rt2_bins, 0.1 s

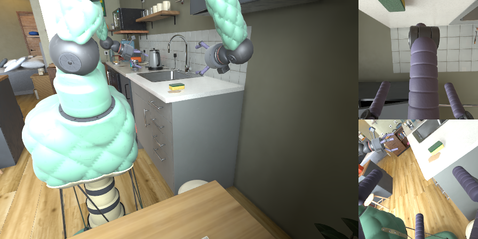R 488 -39 1146, 2 98 -19, 100 -3 -6, 102. L 360 521 1113, 90 5 -43, -24 89 -39, 102. Camera 90 -777 1227, 33 86 -38, 93 -37 -2

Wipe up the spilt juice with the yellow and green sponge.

0 128 128 128 128 128 128 0 136 126 123 120 134 137 0
